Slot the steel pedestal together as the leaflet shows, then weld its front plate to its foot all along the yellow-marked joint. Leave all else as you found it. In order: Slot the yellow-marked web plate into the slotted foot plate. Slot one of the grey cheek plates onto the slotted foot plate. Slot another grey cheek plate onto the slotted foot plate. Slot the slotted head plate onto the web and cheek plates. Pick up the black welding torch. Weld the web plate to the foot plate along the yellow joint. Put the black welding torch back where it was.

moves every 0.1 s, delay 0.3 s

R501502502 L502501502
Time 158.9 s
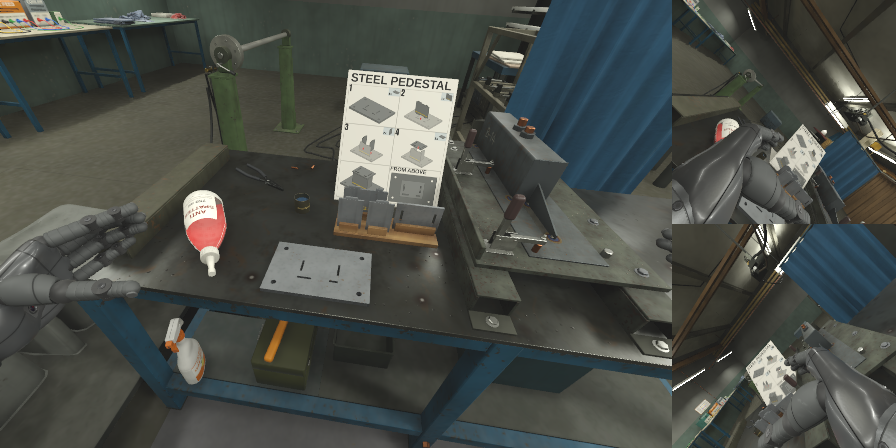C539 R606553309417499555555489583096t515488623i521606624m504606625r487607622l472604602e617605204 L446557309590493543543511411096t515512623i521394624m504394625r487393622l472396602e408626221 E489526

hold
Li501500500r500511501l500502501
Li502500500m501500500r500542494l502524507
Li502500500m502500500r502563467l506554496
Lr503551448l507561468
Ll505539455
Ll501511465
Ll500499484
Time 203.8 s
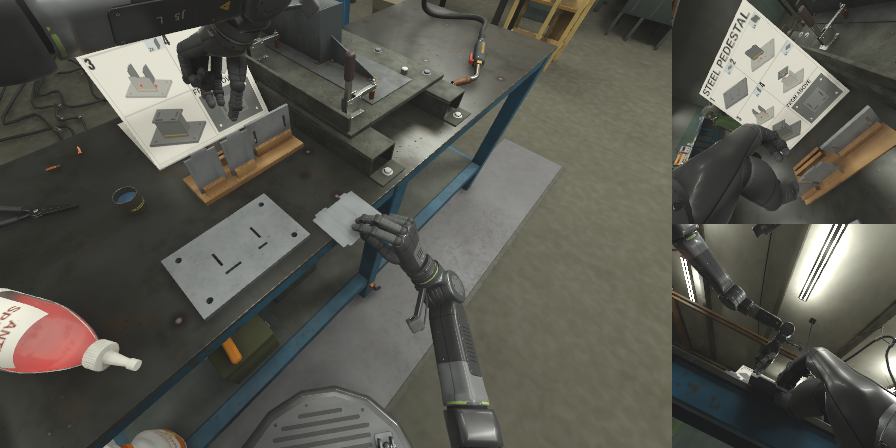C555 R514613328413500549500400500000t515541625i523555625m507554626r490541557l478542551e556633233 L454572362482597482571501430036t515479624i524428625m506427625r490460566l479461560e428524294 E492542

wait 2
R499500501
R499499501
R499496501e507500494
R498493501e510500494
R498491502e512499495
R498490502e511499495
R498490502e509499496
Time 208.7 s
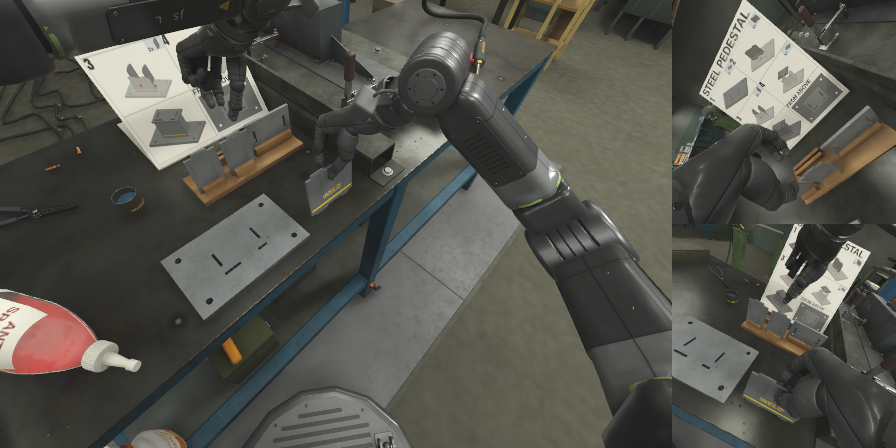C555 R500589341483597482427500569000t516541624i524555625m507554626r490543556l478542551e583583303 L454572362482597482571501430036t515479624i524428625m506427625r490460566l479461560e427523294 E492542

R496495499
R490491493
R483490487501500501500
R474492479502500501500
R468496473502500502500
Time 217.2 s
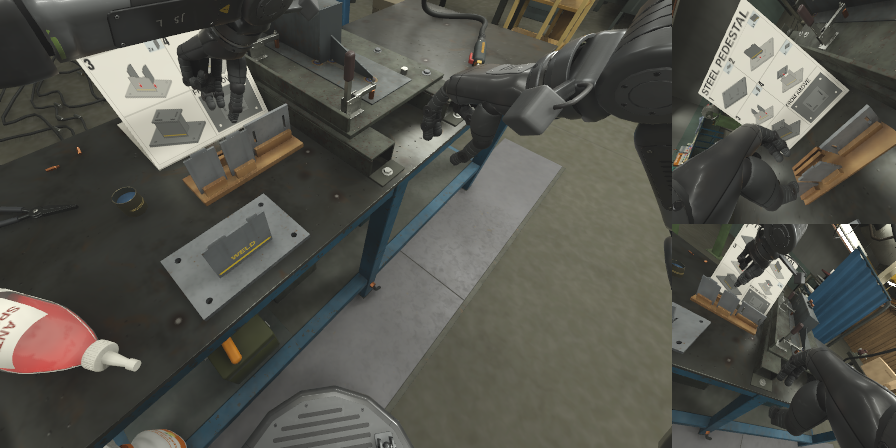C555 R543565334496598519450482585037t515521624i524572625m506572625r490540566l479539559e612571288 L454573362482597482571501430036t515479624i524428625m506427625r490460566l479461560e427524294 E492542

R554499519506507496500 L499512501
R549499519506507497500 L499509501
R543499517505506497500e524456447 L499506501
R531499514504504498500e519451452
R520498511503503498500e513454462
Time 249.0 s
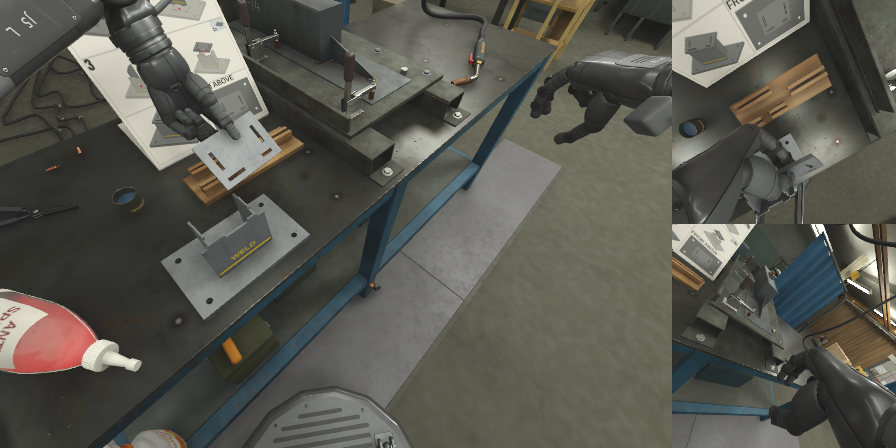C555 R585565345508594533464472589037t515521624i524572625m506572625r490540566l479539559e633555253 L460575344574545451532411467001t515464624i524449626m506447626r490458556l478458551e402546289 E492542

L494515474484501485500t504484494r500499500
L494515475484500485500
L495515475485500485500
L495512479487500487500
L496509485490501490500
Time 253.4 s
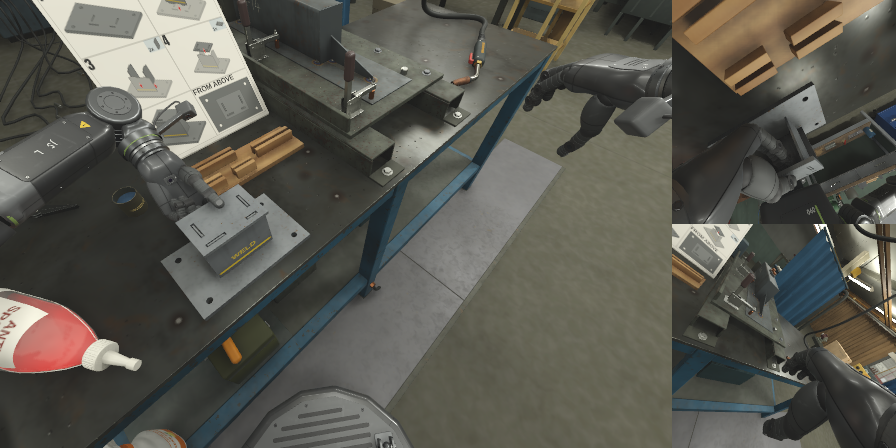C555 R583566345510594531465474590073t515504625i521590626m504594626r488593621l472595607e633557256 L456590321579487440495401515006t515469625i524449625m507448625r490457556l478458551e391568280 E492542

R481520491493502494500t500500499i500499500m500498500 L490501510502500501500t500507500r500501505l501502506
R481521490492502494500t500503500i500498500 L485501516502500503500t500501500r500501503l501500504
R482520491492502494500t500510500i500494500m500495500 L482499519503501504500t500496501r500500502l500500503
R483518492493502495500t500498500i501500500m500498500 L483497519504501506500r500500502l500500502
R486515493495501495500t500496500 L486489515506501508500r500500502
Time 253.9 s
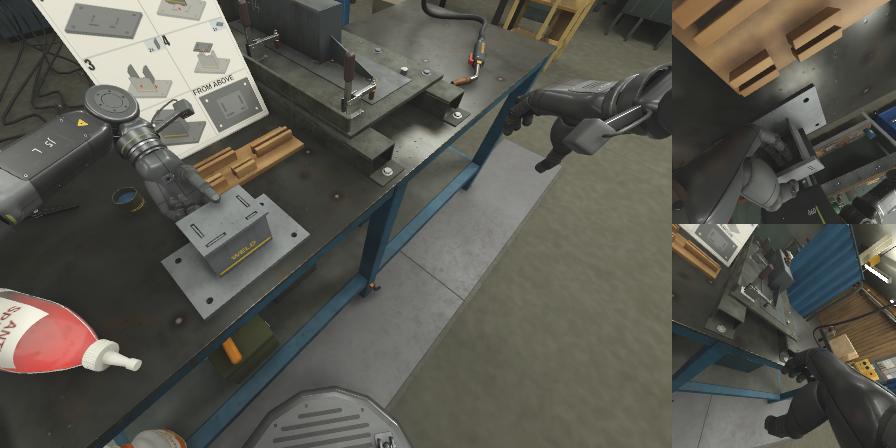C555 R577573340518596522465485593065t515509625i521587626m504590626r488588621l472590609e629565264 L455590322579488440495401514028t515477624i524435625m507434625r490459561l478460554e392568280 E492542

R488512494496501496500 L491479510508501511500r500500502
R491509496497500497500m500501500 L497467505510501511500r500500502l500500501e488466495
R493507498497500499500 L502460500511500511500
R496505500498500499500 L509458496509497505500
L517462492507493498500r500501501l501501501
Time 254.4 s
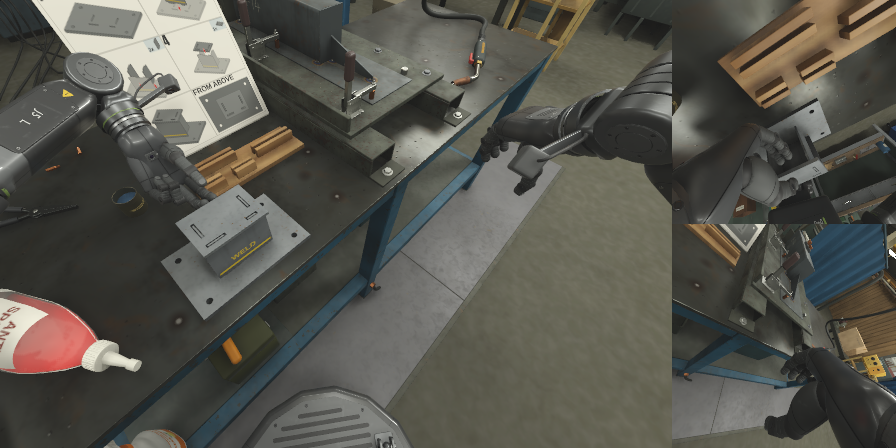C555 R571581335526596512467497594065t515507625i521587626m504587626r488588621l472590609e624571272 L448586328579502439507400506025t516474625i524433625m507433626r490459564l478460558e395561284 E492542

L523468489505490490500
L527473486504488486500
L528478485503487483500
L528481484502487483500
L529485485502487483500
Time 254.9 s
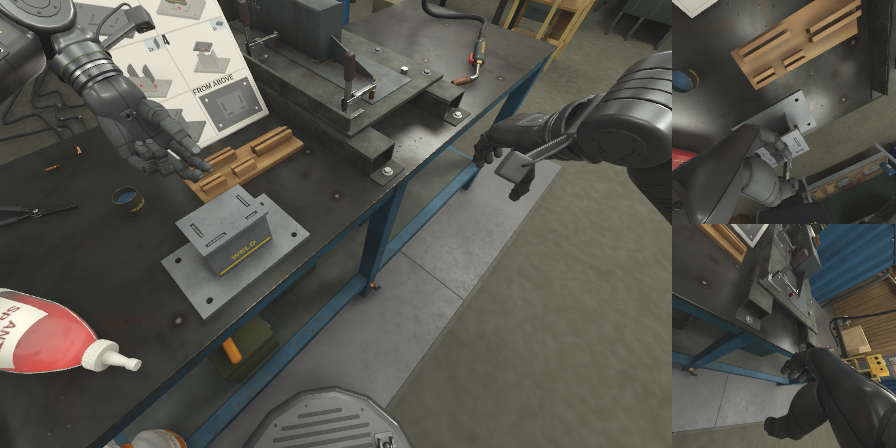C555 R569583334528595509467500594065t515507625i521587626m504587626r488588621l472590609e622572274 L454567325583514446512401492025t516474625i524433625m507433626r490460566l479461560e387551279 E492542

L529487485503487483500e482507477
L530491485503487483500
L529494485503487483500
L530496485503487483500
L530499485503487483500
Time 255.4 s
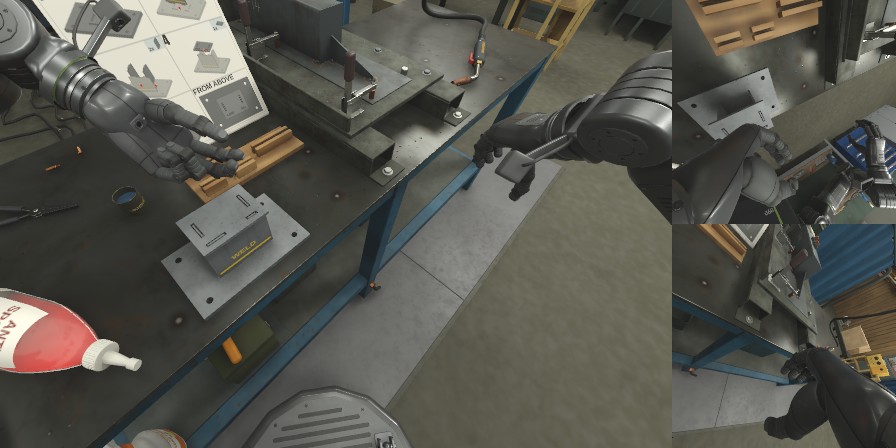C555 R569583334528596509467500594065t515507625i521587626m504587626r488588621l472590609e623572274 L470557318594493466488402487025t516474625i524433625m507433626r490460566l479461560e378556268 E492542

L530501485503487483500
L530505486503486483500
L530508486503486483500
L528512486503487484500
L522513489503490487500
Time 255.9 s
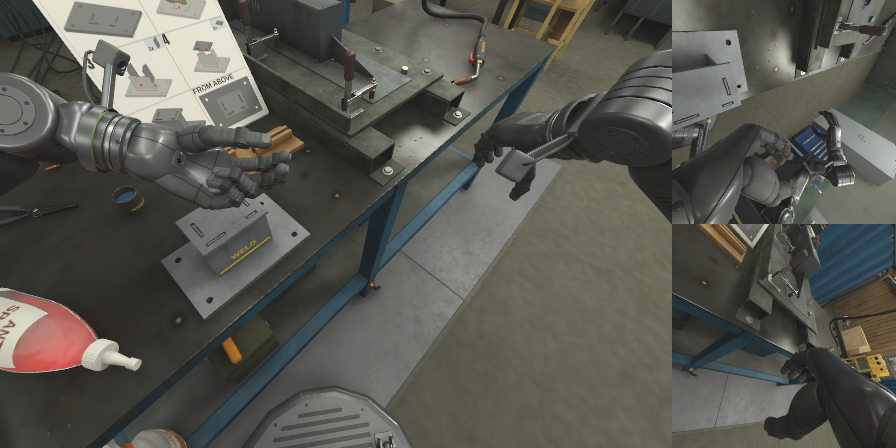C555 R569582334528596509467500594065t515507625i521587626m504587626r488588621l472590609e622572274 L485553311594469485466409476025t516474625i524433625m507433626r490460566l479461560e374563260 E492542

L515511493502492490500
L507508498501495494500
hold
hold
hold
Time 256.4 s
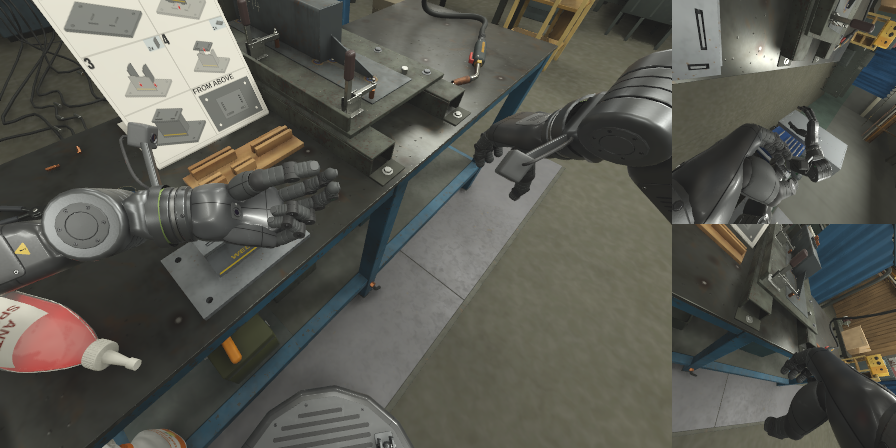C555 R569582334528596509467500594065t515507625i521587626m504587626r488588621l472590609e622572274 L497556305585448500451420464025t516474625i524433625m507433626r490460566l479461560e375571259 E492542

hold
hold
R498501502 L496503502
hold
hold
L496502503
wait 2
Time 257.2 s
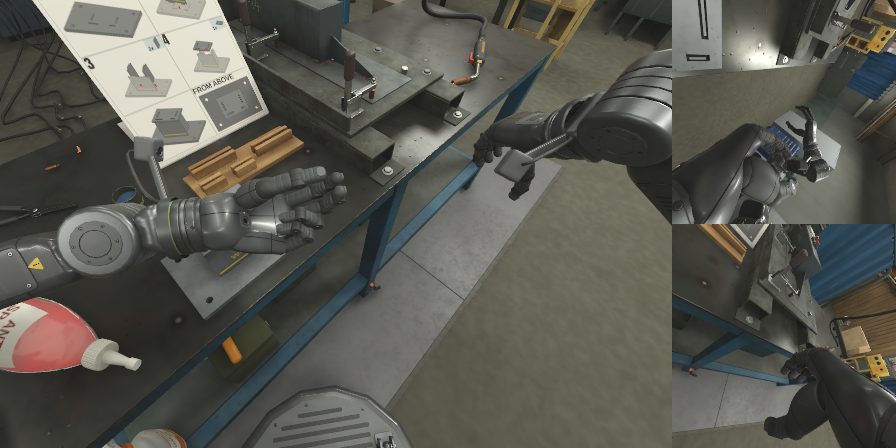C555 R569582335528595509467500594065t515507625i521587626m504587626r488588621l472590609e622572275 L499556304584446501450422463025t516474625i524433625m507433626r490460566l479461560e375572259 E492542

R498498501 L496500502
R498492501e506488488 L496494501e500481502
R498483500501500500500e505481486 L496486501501500500500e503477498
R499476500e505474484 L497478501e505474495
R499472500e504472486 L498474500e506472496
R499472501e503471487 L497473502e505471497
R498475502e504472487 L496477504e505473496
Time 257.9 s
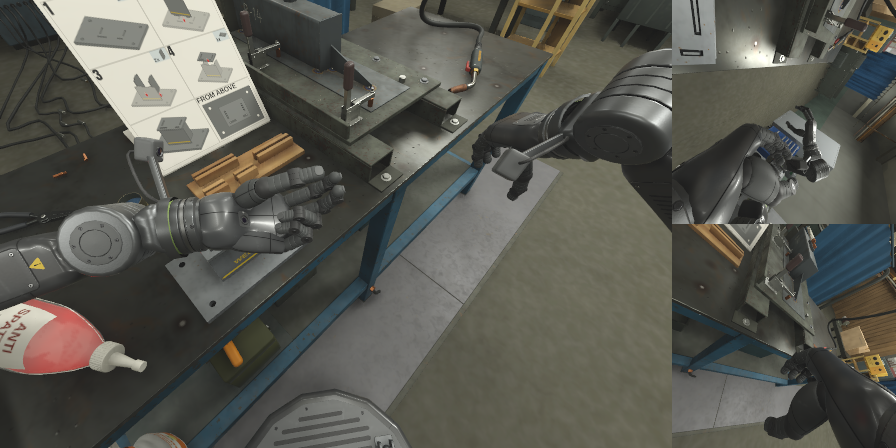C554 R568582337528595510467500594065t515507625i521587626m504587626r488588621l472590609e621574277 L498556307584446501451422462025t516474625i524433625m507433626r490460566l479461560e375574261 E492542

R498479502e505473485 L497480504e505475496
R498480503e506473484 L497481503e506476496
R499478502e506473485 L497480502e505475497
R499479502e506474485 L497481503e505476497
R498480502e506474485 L497481504e505476497
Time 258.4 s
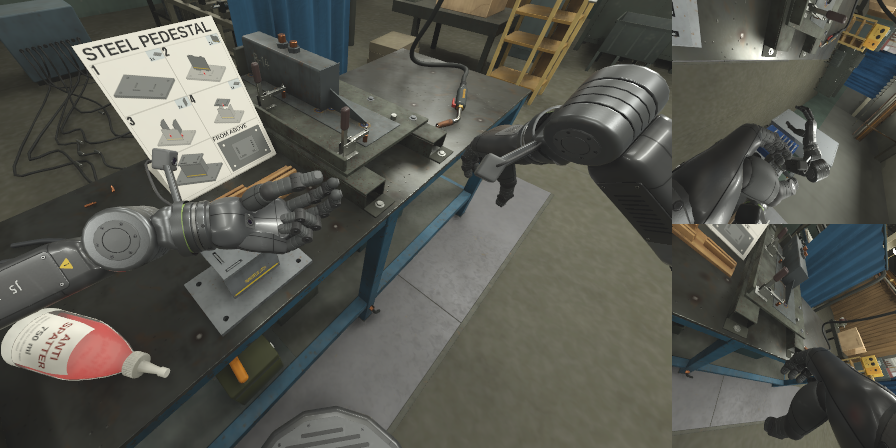C550 R567584346528595510467500594066t515507625i521587626m504587626r488588621l472590609e617578285 L497558315584446501450422462025t516474625i524433625m507433626r490460566l479461560e377581266 E492542

R498480503e506474486 L497481504e506476497
R499480502e506475486 L497481503e506478497
R499483502e506476485 L497484503499500500500e506481497
R498490502499500500500e507480484 L497491504e507486496
R498498503e508489487 Le505493498
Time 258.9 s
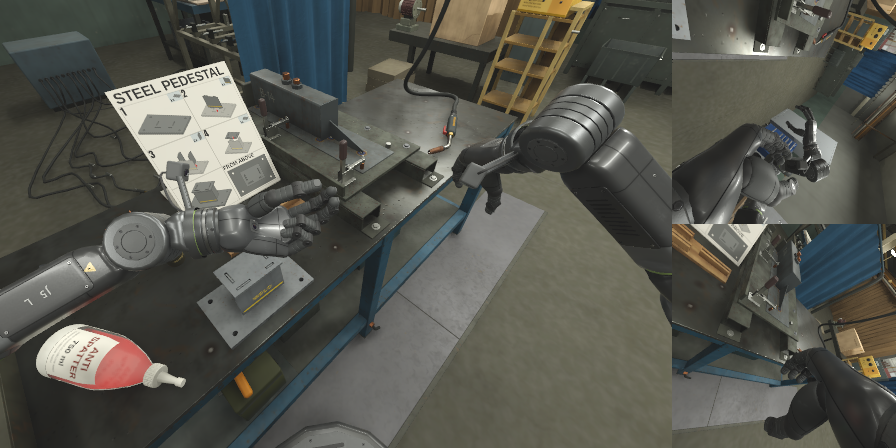C547 R566586353528595510467500594066t515507625i521587626m504587626r488588621l472590609e614580291 L495561323584446501450422462025t516474625i524433625m507433626r490460566l479461560e379588269 E492542

hold
hold
hold
R499499501
hold
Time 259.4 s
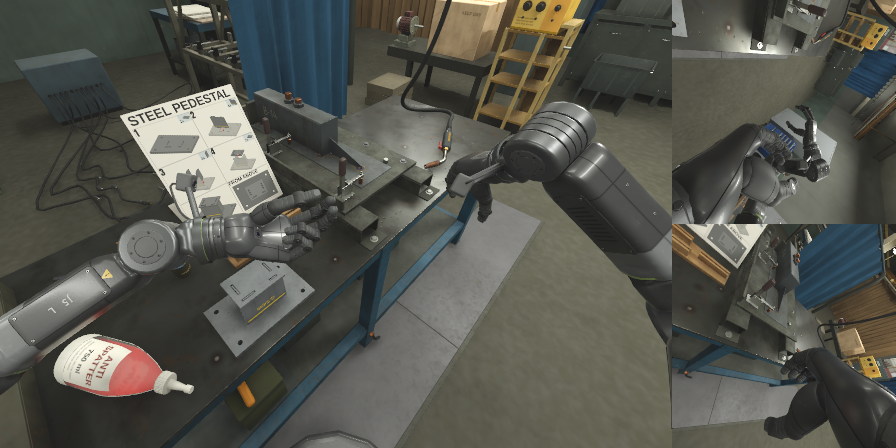C545 R565590357528595509467501594066t515507625i521587626m504587626r488588621l472590609e613582292 L495564327584446502450422463025t516474625i524433625m507433626r490460566l479461560e382593269 E492542

B501499500
B501496502
B501491504
L499503503 B501487507
B502483509
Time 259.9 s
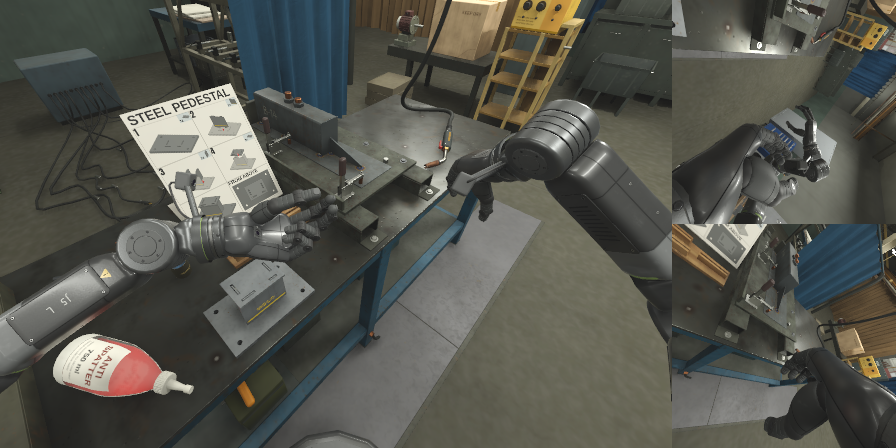C545 R565590357528595510467500594066t515507625i521587626m504587626r488588621l472590609e613582292 L495564326584446502450422463025t516474625i524433625m507433626r490460566l479461560e382593270 E492542

B503478511
B504474512
B504470515
B504466519
B505461521
